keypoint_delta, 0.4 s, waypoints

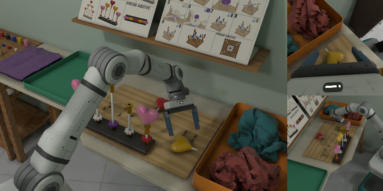R 180 783 897, 22 76 -61, -91 -6 -40, 110. Base. Camera 1685, 1 57 82, 100 -2 0

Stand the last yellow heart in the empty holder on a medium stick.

R501550496492508503482523530 B500500500
